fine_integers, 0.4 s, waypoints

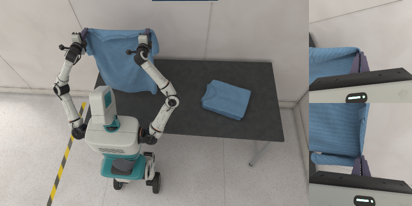R 559 -205 1549, 98 0 -18, 18 0 98, 3. L 561 188 1549, 98 -1 -18, 18 0 98, 4. Base. Camera -527 -461 2553, 50 14 -86, 11 -99 -9
55867,-20501,154870,13360,13385,11163,328,56079,18814,154877,13393,13337,11148,391,0,0,0

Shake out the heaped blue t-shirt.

70940,-20474,149744,12879,12829,11560,572,71102,18649,149759,12879,12796,11565,524,38,0,0
